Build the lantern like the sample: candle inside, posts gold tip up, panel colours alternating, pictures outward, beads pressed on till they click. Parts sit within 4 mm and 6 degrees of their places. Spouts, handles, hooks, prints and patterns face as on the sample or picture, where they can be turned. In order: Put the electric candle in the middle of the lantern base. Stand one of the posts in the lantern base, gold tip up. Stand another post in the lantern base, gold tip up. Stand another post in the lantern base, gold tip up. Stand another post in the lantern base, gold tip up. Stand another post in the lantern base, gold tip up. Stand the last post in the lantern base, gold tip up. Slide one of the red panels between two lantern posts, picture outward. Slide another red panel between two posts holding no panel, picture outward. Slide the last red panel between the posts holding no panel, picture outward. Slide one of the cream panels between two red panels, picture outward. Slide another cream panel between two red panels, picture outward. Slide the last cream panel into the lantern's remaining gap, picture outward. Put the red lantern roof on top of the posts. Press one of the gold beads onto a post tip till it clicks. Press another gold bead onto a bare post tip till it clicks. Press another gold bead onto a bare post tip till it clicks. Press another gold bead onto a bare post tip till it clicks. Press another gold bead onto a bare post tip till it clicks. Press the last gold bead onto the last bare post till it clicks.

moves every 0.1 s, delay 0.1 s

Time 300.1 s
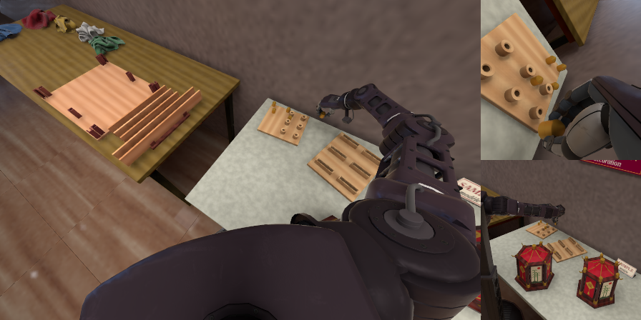C562 R600634381520595523423500564014t513523605i520551605m505550605r492535547l482535543e596569299

B475512433
B474513432
B476512435
B479510443
B483508455
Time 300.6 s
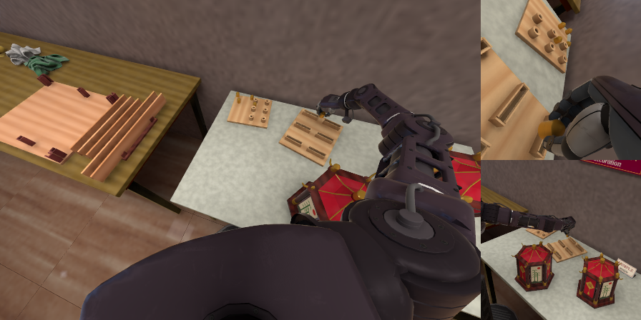C562 R600633382520595524423500564014t513523605i520551605m505550605r492535547l482535543e595570301

Rt501509497m500497499r500501500 B488506469
B495503486
hold
hold
hold
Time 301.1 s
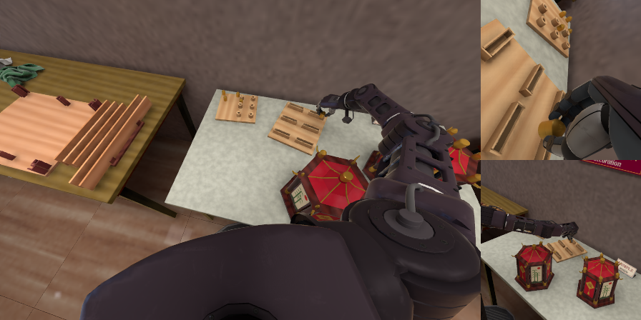C562 R600634382520595524423500564014t513524604i520551605m505550605r492536547l482535543e597570297

hold
hold
hold
hold
R499492499500499500500
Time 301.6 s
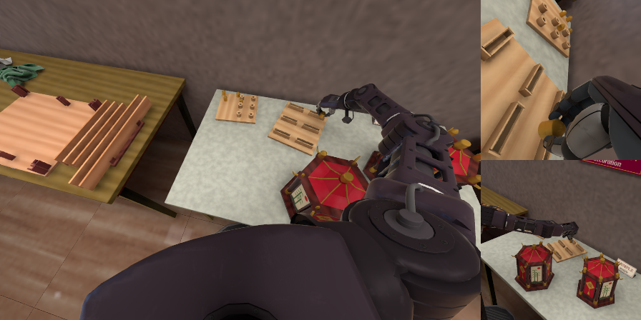C562 R600634382520595523423500564014t513524604i520551605m505550605r492536547l482535543e597570297

R499484498500497500500
R500472496500494500500
R501463493500492500500
R502454488500490500500
R503450480500488501500
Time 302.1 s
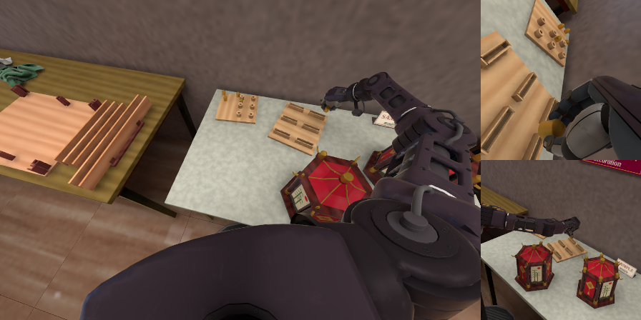C562 R600622380518595525418500557014t513524604i520551605m505550605r492536547l482535543e601565295

R505454469500487501500t500509498i498494498
R507463459500487501500t500510498i498493498
R509476450500487501500t501512497m500495498
R510487445500487501500
R510495443500487500500
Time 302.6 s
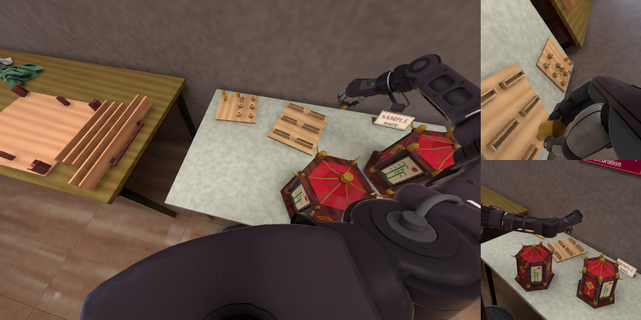C562 R604603362511595529407499537014t512524604i520551605m505550605r492536547l482535543e612554280

R510498442499487500500
R510500442499488501500
R510500442499488501500e507476463
R509500443499487501500e504481464
R508500442499487501500
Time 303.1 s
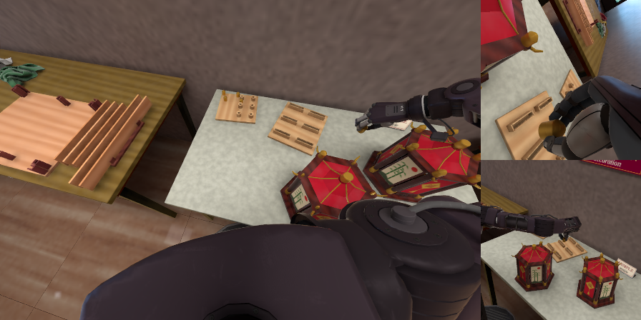C562 R609602333504595530401499516014t512524604i520551605m505550605r492536547l482535543e619540259

R505501443499487501500
R502501442500487501500
R498500442500487501500
R493500443499487500500
R487500445499487500500
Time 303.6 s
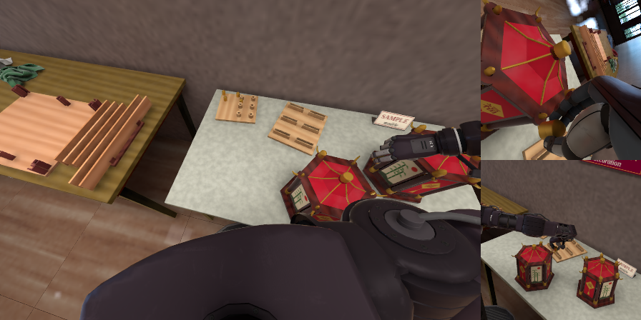C562 R610602304496595531400498494014t512524604i520551605m505550605r492536547l482535543e619531241

R481500447499487500500
R473500450499487501500e489483472
R467501454499488501500
R466502459499488500500
R469503466499490500500
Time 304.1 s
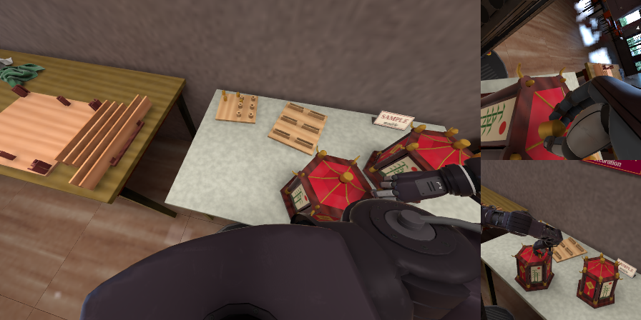C562 R597603278489595529404498472014t512524604i520551605m505550605r492536547l482535543e613522225

R474505473499491501500
R480506480499493501500
R487507487t502510498m500496499
R492507492500497500500t502508498i499494498m500497499
R495506497
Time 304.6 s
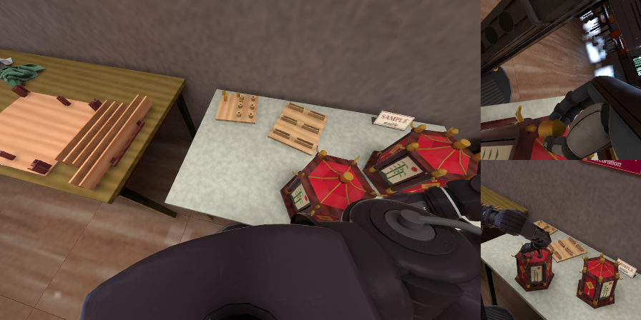C562 R587606267486595526408497461014t512524604i520551605m505550606r492536547l482535543e610520219

R497504499
hold
R499500501
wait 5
R499500502
R499500503
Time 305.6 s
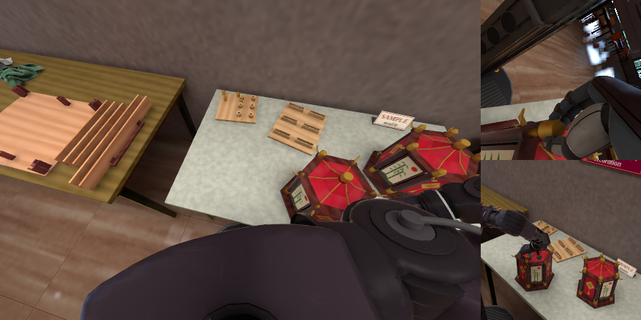C562 R586607266485595526409497460015t513523604i520551605m505550606r492536547l482535543e611520219

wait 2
R498500501
hold
R498501500t501512497i499493498m500495498
R498502500t502517495i499491497m499493497
R498504500i498490496
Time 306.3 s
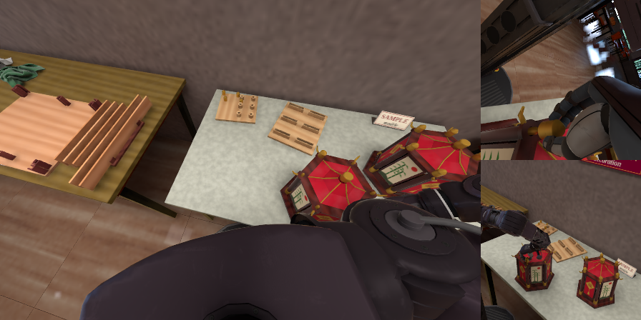C562 R586607267485595526409497460014t513523604i520551605m506550605r492536547l482535543e611521220

R499505501t502518494i498489496m500492496
R499506501
R499506501
R499505500
R499505501
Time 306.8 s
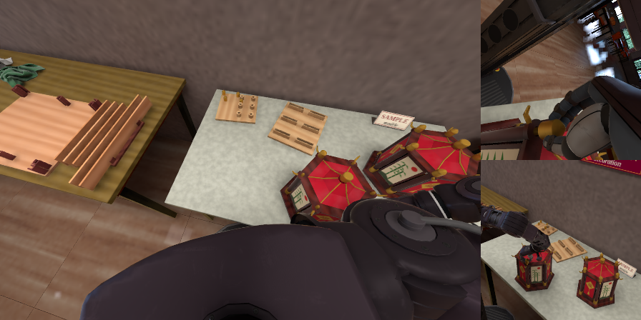C562 R586610267485595526409497460013t513524604i520550605m506550605r492536547l482535543e612522221

R498506501
R498506501
R499505500
R499505500
R499507500t503520493i498489495m499491496e503502507
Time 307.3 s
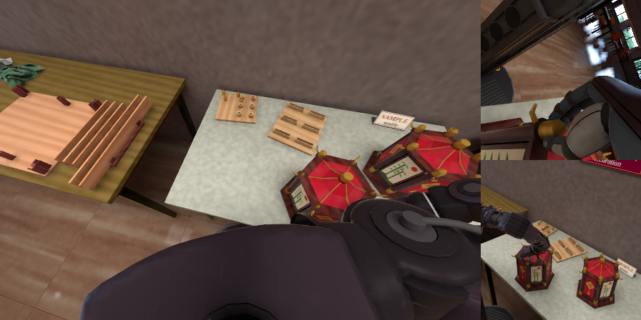C562 R586613267485595527409497459013t512524604i520550605m506550605r492536547l482535543e613524222

R499509501t504523492i498488495m499490496
R500510501499500500500t505526490i498488495
R500511501t505526490i498489496m499489495
hold
R501506502t507525491
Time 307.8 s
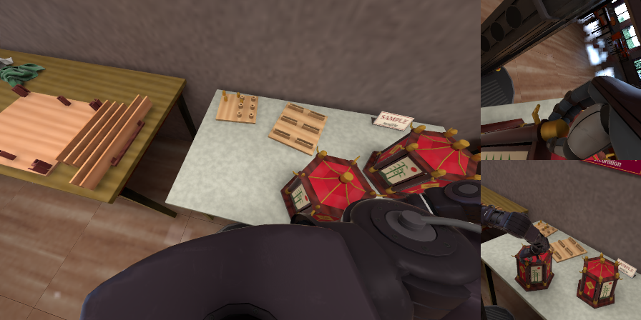C562 R586615266485595526409497460011t508525603i520548604m506548604r492536547l482535543e614524224

R501502502
R500501502
hold
R499503502
hold
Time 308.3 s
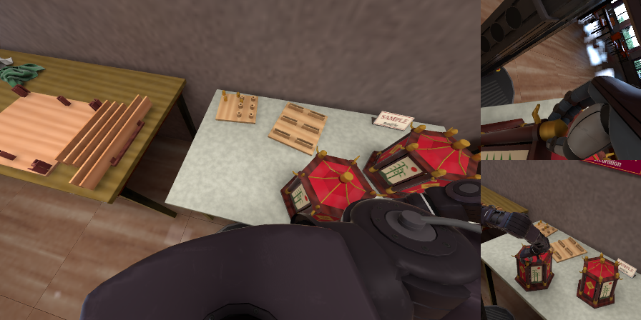C562 R586614267485595526409496459011t509524604i520548604m506548604r492536547l482535543e614524224

hold
R500501501t504519494i498492497m499493497
R500500501t501507498i499497499m499497499
R499499502t500499500i500501500m500501500
R499498502t500497500i500503500m500503500
R499494501t500496500i500505500m501505500
R498488500t502488500i500516501m500517501r500499504l500499503
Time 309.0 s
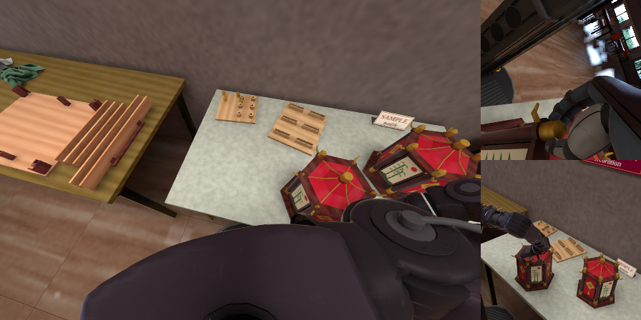C562 R586614267485595526409496459016t509521604i520550604m506550604r492536547l482535543e613524223

R498481500t503491500i500515501r500499503
R498475500t503495500i500510500m499510500r500498505l500499505
R499469501m499503500r500500503
R499466501r500501503
R499469501t501501500r500500502l500500501
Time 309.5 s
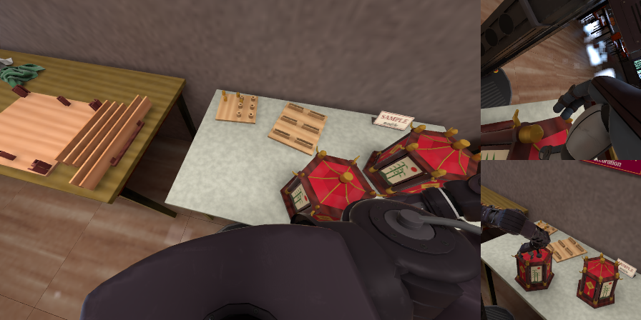C562 R586603267485595526409497459041t512512604i521566605m506566605r492534552l482534548e609518218

R498475501l500500501e490488492
R499482501e493491496
R499487501r500499501
R499492501l501499501
R499496501
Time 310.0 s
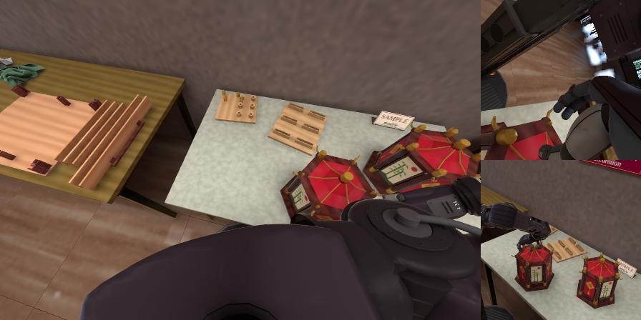C562 R586591267485595526409497459040t513513604i521566605m506566605r492534554l482534549e605512214

Rr500500501
hold
R498500501
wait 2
B502499504
B506498515
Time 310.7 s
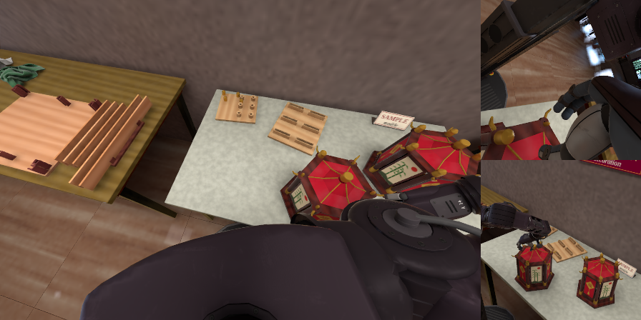C562 R586590267485595526409497459040t513513604i521566605m506566605r492534556l482533550e604512214

B513497531
B519495545
B524494557
R499500503500500500500 B527493565
B529493569
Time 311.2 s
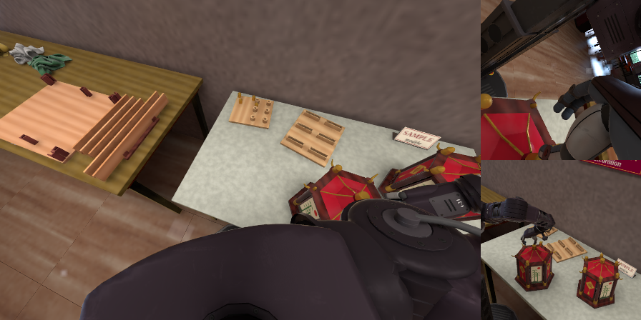C562 R586590267485595526409497459040t513513604i521566605m506566605r492534556l482533550e604512215

B528493568
B526494563
B523494555
B518495543
B512497528
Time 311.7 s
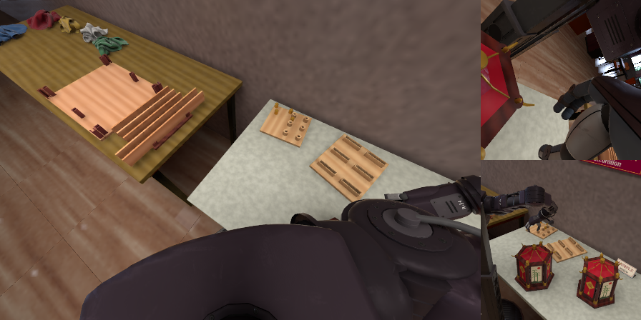C562 R586590266485595526409497459040t513513604i521566605m506566605r492534556l482533550e604512213

B505499512
hold
hold
hold
hold
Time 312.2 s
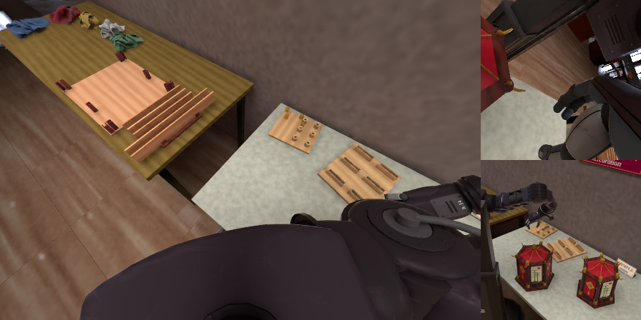C562 R586590267485595526409497459040t513513604i521566605m506566605r492534556l482533550e604512214

hold
hold
hold
R499501507500502500500
R499504516500504500500
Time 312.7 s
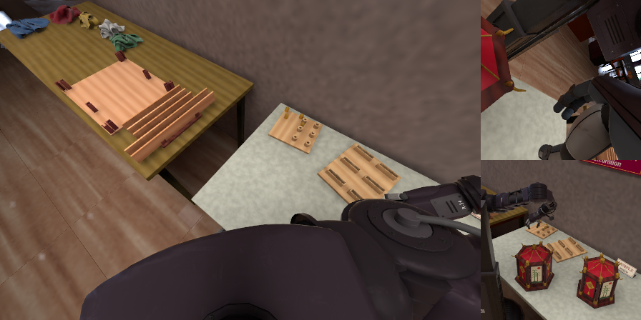C562 R586590267485595526409497459040t513513604i521566605m506566605r492534556l482533550e604512213

R498507529500507500500
R498510539500511499500
R498512549499514499500e518511534
R498513554499515499500e518513540
R498515557500516499500e517517540
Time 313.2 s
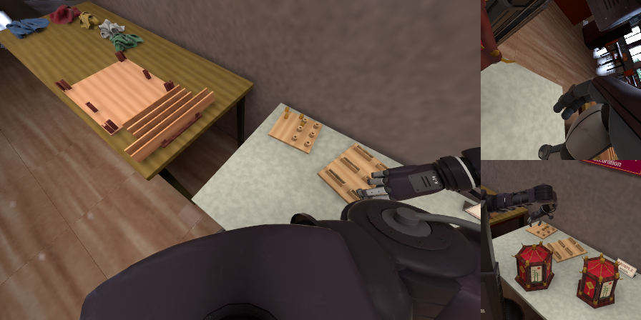C562 R586594282489596527404497473040t513513604i521566605m506566605r492534556l482533550e611517224

R499515558500517499500e514518541
R499515558500517499500e511519541
R498514558500516499500e508520542
R498514558501516499500
R498514559500517499500
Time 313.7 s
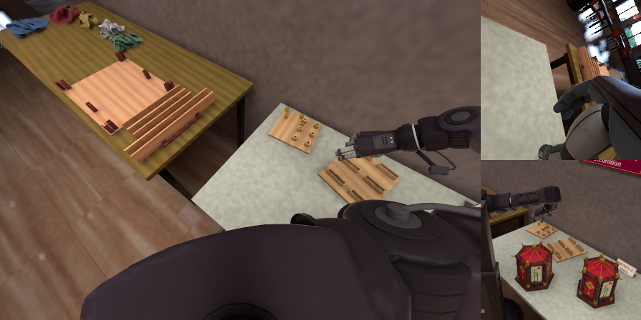C562 R587602311498596528400498501040t513513604i521566605m506566605r492534556l482533550e618526245

R499515559500517499500
R499515558500516499500
R499514558500516499500
R498514558500516499500
R499514557501517499500
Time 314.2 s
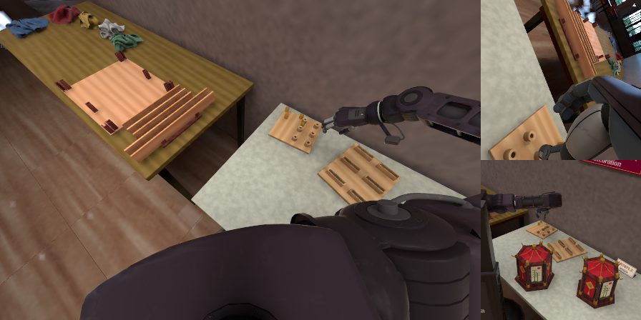C562 R587609340506596526404499529040t513513604i521566605m506566605r492534556l482533550e618542265

R499514558501517499500
R499514558500517499500
R499515557500516499500
R499515554500515499500e468523541
R499515548500514499500e466517540
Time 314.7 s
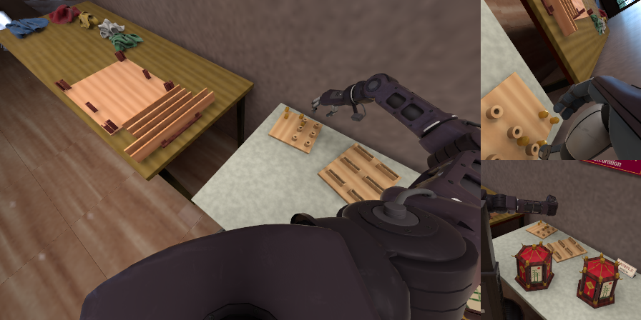C562 R587617370513597522416499555040t513513604i521566605m506566605r492534556l482533550e608564284

R500513539500512499500
R500513528500509499500
R500511517501506498500
R500509510501505498500
R500506504
